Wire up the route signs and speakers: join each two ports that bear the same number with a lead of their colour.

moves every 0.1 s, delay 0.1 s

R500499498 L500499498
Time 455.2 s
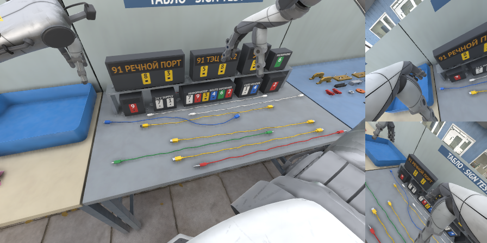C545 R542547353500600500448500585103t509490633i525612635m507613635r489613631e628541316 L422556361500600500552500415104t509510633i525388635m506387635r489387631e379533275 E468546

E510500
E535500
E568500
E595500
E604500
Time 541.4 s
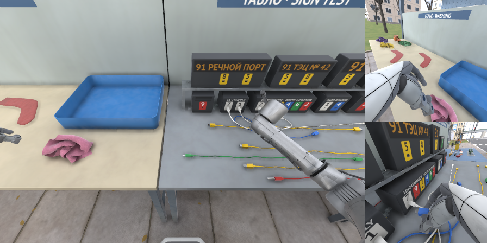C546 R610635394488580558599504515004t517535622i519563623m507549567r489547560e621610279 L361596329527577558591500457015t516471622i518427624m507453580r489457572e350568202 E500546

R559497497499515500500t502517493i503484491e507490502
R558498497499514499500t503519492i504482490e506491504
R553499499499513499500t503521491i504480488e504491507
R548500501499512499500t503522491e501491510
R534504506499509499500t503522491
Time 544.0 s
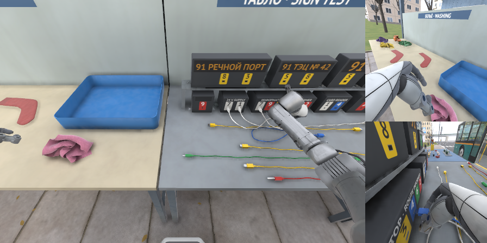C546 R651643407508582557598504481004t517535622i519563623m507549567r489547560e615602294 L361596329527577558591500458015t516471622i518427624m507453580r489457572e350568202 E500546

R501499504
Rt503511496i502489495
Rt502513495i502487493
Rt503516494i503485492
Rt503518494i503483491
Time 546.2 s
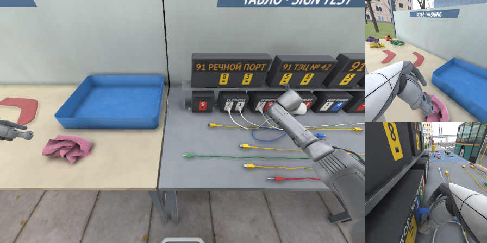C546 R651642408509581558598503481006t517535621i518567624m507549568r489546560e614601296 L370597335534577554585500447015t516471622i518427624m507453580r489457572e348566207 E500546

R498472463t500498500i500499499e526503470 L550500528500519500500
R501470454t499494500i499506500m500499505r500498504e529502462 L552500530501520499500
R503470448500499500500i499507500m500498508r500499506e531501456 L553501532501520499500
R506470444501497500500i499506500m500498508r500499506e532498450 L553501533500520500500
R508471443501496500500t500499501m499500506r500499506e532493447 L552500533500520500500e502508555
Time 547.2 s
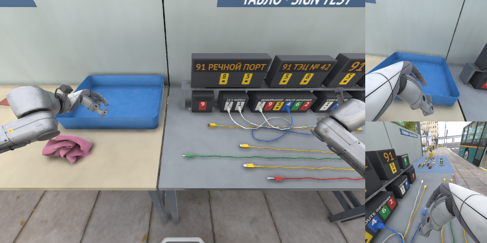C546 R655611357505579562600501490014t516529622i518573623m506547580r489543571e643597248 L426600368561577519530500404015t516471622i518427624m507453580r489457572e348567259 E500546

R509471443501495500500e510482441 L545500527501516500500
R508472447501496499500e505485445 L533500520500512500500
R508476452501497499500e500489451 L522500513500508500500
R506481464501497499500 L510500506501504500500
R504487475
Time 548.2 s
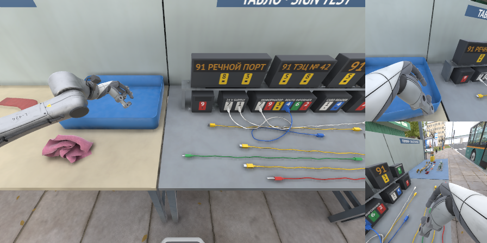C546 R660596327500577564600500499014t516529622i518573623m507547580r489543571e645588211 L445600379564577504506500400015t516471622i518427624m507453580r489457572e358572282 E500546

hold
R499498498 L498499499
L497499499
L497499499
hold
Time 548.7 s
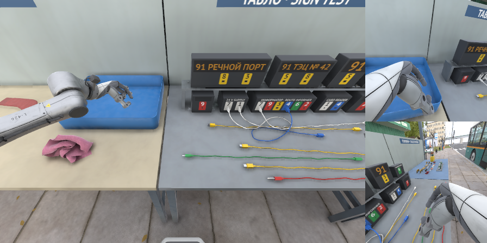C546 R660596326501577564600500499014t516529622i518573623m507547580r489543571e645588211 L444600379564577504506500400015t516471622i518427624m507453580r489457572e358572282 E500546

hold
hold
B500498500
B500495500
B500490500
R501500498 B500485500
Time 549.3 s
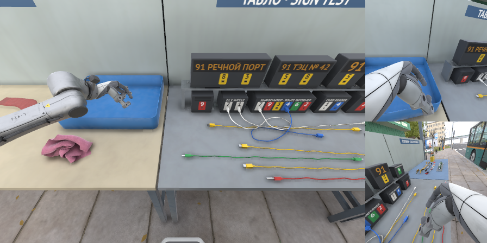C546 R660595326501577564600500499014t516529622i518573623m507547580r489543571e646588211 L444600379564577504506500400015t516471622i518427624m507453580r489457572e358571281 E500546

B500480500
B500475500
B500471499
B500467499
B500462500
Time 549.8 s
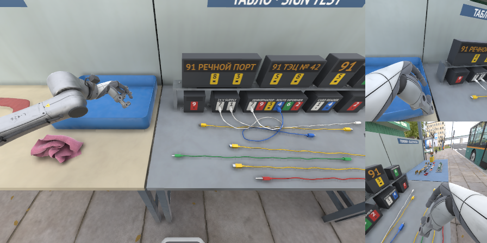C546 R660595326501577564600500499014t516529622i518573623m507547580r489543571e644588211 L444600379564577504506500400015t516471622i518427624m507453580r489457572e356571281 E500546

B500458500
B500454499
B500451499
B499447500
B499444500
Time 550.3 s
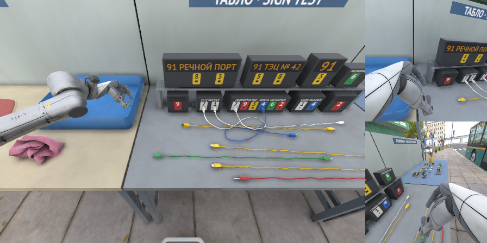C546 R660595326501577564600500499014t516529622i518573623m507547580r489543571e643588211 L444600379564577504506500400015t516471622i518427624m507453580r489457572e355571281 E500546

B500440499
B500437499
B500435499
B500432499
B500430499
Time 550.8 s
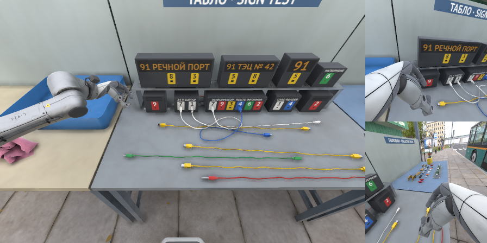C546 R660596326501577564600500499014t516529622i518573623m507547580r489543571e642588211 L444600379564577504506500400015t516471622i518427624m507453580r489457572e354572281 E500546

B500428499
B500427499
B499426499
B499425499
B500423499
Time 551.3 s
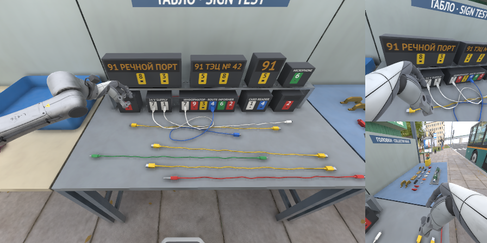C546 R660596326501577564600500499014t516529622i518573623m507547580r489543571e641588211 L444600379564577504506500400015t516471622i518427624m507453580r489457572e353571281 E500546

B500423500
B500423500
B500423499
B500423499
B499424499
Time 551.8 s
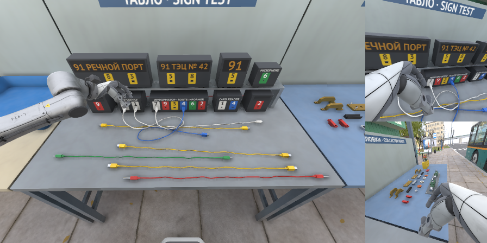C546 R660596326501577564600500499014t516529622i518573623m507547580r489543571e641588211 L444600379564577504506500400015t516471622i518427624m507453580r489457572e353571281 E500546

B499426499
B500427499
B500428499
B500430499
B500433499
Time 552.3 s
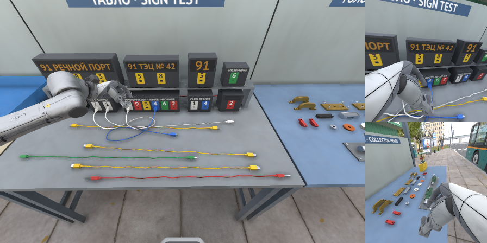C546 R660596326500577564600500499014t516529622i518573623m507547580r489543571e642588211 L444600379564577504506500400015t516471622i518427624m507453580r489457572e354571281 E500546

B500435499
B500438499
B500440500
B500443500
B499447499
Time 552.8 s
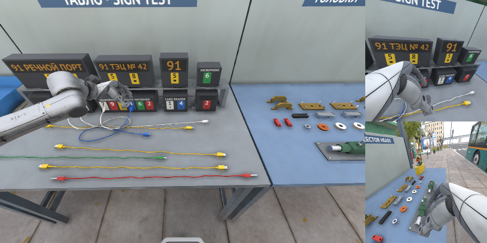C546 R660596326500577564600500499014t516529622i518573623m507547580r489543571e642588211 L444600379564577504506500400015t516471622i518427624m507453580r489457572e354571281 E500546

B499451499
B500454500
B500458500
B500463499
B500467499
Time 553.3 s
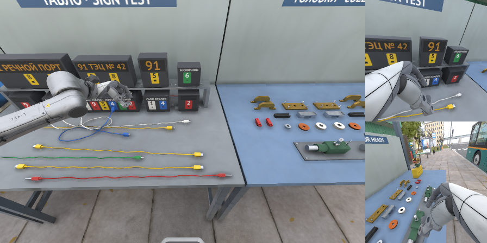C546 R659596326500577564600500499014t516529622i518573623m507547580r489543571e643588211 L444600379564577504507500400015t516471622i518427624m507453580r489457572e355571281 E500546

B500471500
R498498499 B500476500
B500481500
B500485500
B500489500
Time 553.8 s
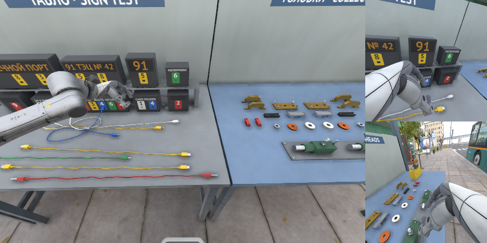C546 R659596326500577564600500499014t516529622i518573623m507547580r489543571e644588211 L444600379564577504506500400015t516471622i518427624m507453580r489457572e356571281 E500546

hold
hold
hold
hold
hold
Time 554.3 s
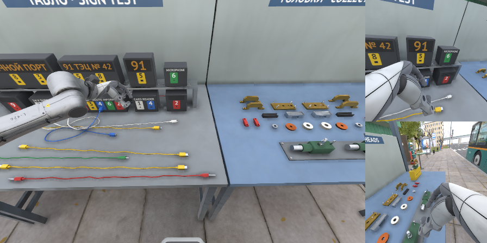C546 R660595326501577564600500499014t516529622i518573623m507547580r489543571e646588211 L444600379564577504507500400015t516471622i518427624m507453580r489457572e358571281 E500546

hold
hold
hold
hold
L506506502t500499500i500501500
L514514505
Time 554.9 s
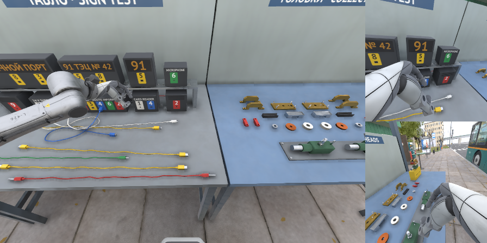C546 R660596326501577564600500499014t516529622i518573623m507547580r489543571e645588211 L444600379564577504506500400015t516471622i518427624m507453580r489457572e357571281 E500546

L524524510
L532532513
L538538516
L540540517500499500500
L541542517
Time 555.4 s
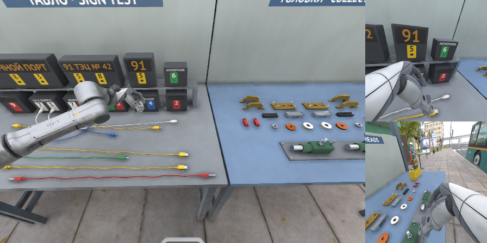C546 R660596326501577564600500499014t516529622i518573623m507547580r489543571e645588211 L458614385564577504506500400013t516470622i518428624m507453580r489457572e368586290 E500546

L540543516
L536541515
L531538512e535525511
L522529509
L513519505
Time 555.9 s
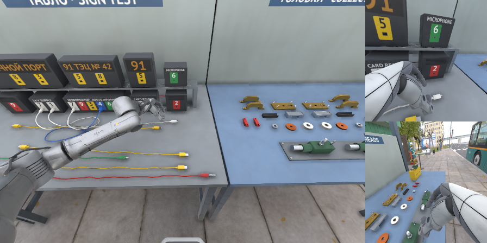C546 R660596326501577564600500499014t516529622i518573623m507547580r489543571e645588211 L478636393564577504506499400013t516470622i518428624m507453580r489457572e388603298 E500546

L505509502
L501503500
hold
hold
hold
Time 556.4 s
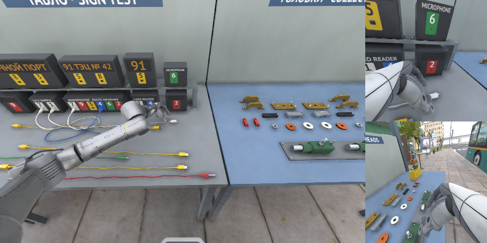C546 R659596326501577564600500499014t516529622i518573623m507547580r489543571e645588211 L482641395564577504507500400013t516470622i518428624m507453580r489457572e393606299 E500546

hold
hold
hold
L499499500
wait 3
L505506499500499500500
L510513500
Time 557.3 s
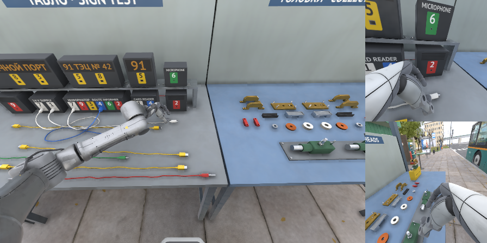C546 R659596326501577564600500499014t516529622i518573623m507547580r489543571e645588211 L482641395564577505507500400013t516470622i518428624m507453580r489457572e393606299 E500546

L512518500500499500500
L510517500
L507516500
L504513499
L501508499
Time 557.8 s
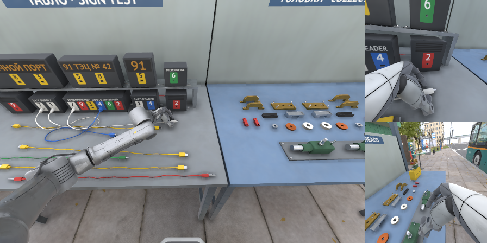C546 R659596326501577564600500499014t516529622i518573623m507547580r489543571e645588211 L487650396564577505508500400013t516470622i518428624m507453580r489457572e400612299 E500546

hold
hold
Lt500499501i500502500
Lt501496501i500505500
Li500505500
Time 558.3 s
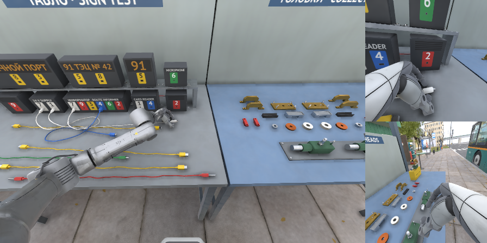C546 R659596326501577564600500499014t516529622i518573623m507547580r489543571e645588212 L488651396564577505508500400012t516469622i518429624m507453580r489457572e401613299 E500546

Lt500496500i500505500
Lt501496500i501505500
Lt501496500i501505500
L499502499i500505500
Lt500499501i499500500
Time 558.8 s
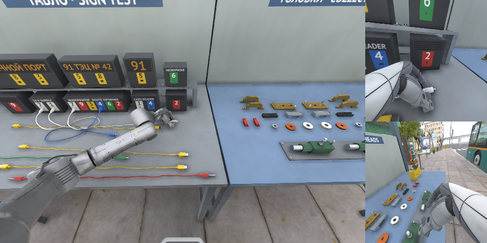C546 R659596326501577564600500499014t516529622i518573623m507547580r489543571e645588212 L488651396564577505508500400003t517464622i519436624m507453580r489457572e401613299 E500546

Lt500493498i501508496m500500499r500500498
Lt501484494i503516491m500500497r500500497
Lt502477491i504522487m500500496r500500497
Lt502478491r500500497
Lt502479491m500500497r500500497
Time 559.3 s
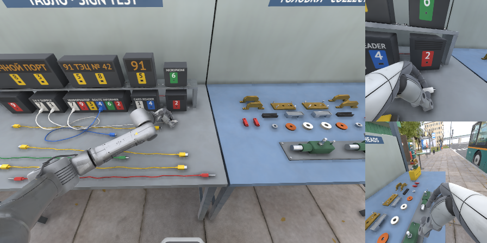C546 R659596326501577564600500499014t516529622i518573623m507547580r489543571e645588212 L488651396564577505508500400000t518462621i520439623m507453577r489457569e401613299 E500546

Lt502479491i503520488m500500497r500500497
Lt502479491m500500497r500500497
L499500499t502479491m500500497r500499497
L499491497t502479491m500500497r500499497
L498480495t502479491m500500497r500499497
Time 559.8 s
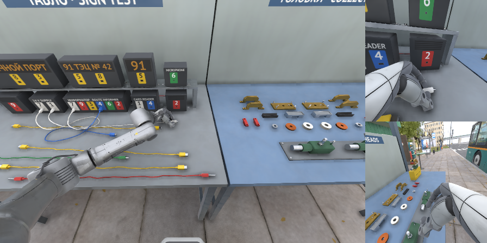C546 R659596326501577564600500499014t516529622i518573623m507547580r489543571e645588211 L488651396564577505508500400000t518462621i520439622m507453572r489456564e401613299 E500546

L497469492501498499500t502484494i503515492m500500497e489491502
L495465491500496499500t501489497i502510496m500499497r500499498e489492501
L488472492500490500500t501490497e495502494
L480484495500482500500t501487496i503512494m500498499r500498499e502513487
L474493497500475500500t501485494i502515491
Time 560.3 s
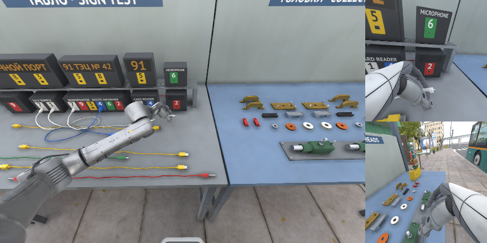C546 R659596326501577564600500499014t516529622i518573623m507547580r489543571e645588211 L484637393563577512519500402001t518462622i520439624m507452568r489455560e397611298 E500546

L470497498500472500500t502483493i502517490
L468498498500470500500t502481492i502519488
L468498498500469500500t502479491i504520487e519518490
L469498498500469500500t502479491e520515495
L469499499500469501500t502479491e522512499
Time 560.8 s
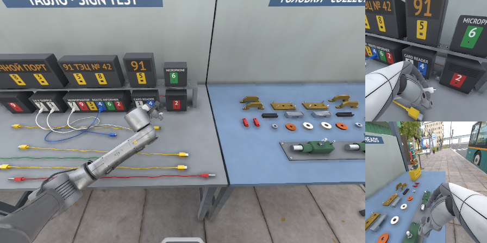C546 R659596326501577564600500499014t516529622i518573623m507547580r489543571e645588211 L468635393549576542566500425001t518462622i520439623m507451568r489453560e402622289 E500546

L469499499500469501500t502479491i503520488e525510502
L470499499500469500500t502479491e526506505
L470499500500469500500t502479491
L470498500500470501500t502479491
L471499501499470501500t502479491
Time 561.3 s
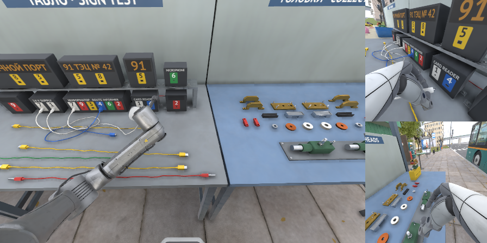C546 R659596326501577564600500499014t516529622i518573623m507547580r489543571e645588211 L451635394520576562595499470001t518462622i520439623m507451568r489453560e414626289 E500546

L474500503499472501500t502479491e523494517
L481504508500479501500t502479491
L487508513500487501500t502479491
L493512518500494500500t502481492i503518490
L496514521500498500500t502480492i503519489
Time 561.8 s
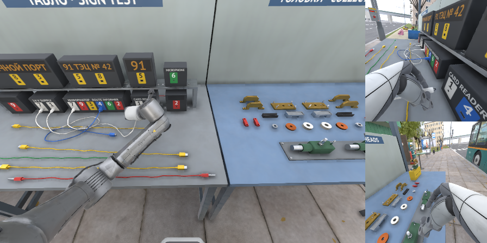C546 R659596326501577564600500499014t516529622i518573623m507547580r489543571e645588211 L439637399495577564600500507001t518462622i520439623m507451568r489453560e424624296 E500546

L498514520t502479491i503520488
L499512517t502479491i503520488
L500506509t502479491
Lt503479491
L499500499t502481492i503518489
